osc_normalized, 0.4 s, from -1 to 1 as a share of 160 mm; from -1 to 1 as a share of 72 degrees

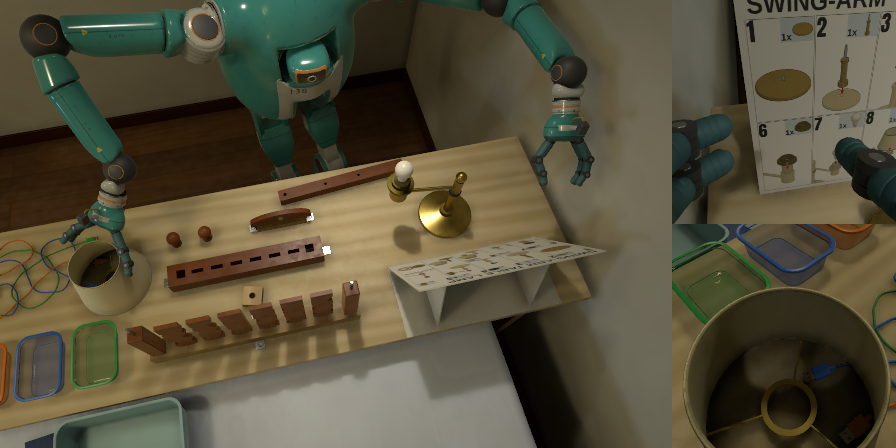R 344 -682 138, 45 -64 -63, -82 -58 0, 126, tips 0 -94 133, 12 93 135, -12 93 134. L 715 362 270, 71 -34 -62, -43 -90 0, 60, tips 0 39 145, 12 -38 147, -12 -38 147. Base. Camera 983 -357 1217, -38 20 -90, 45 89 0

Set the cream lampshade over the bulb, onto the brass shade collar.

[0.036, -0.054, -0.135, -0.001, 0.001, 0.001, -1.00, 0.000, 0.000, 0.000, 0.000, 0.000, 0.000, 0.000, 0.000, 0.000, 0.000, 0.000, 0.000, 0.000, 0.000, 0.000, 0.06, 0.000, 0.000, 0.000, 0.000, 0.000, 0.000, 0.000, 0.000, 0.000, 0.000, 0.000, 0.000]
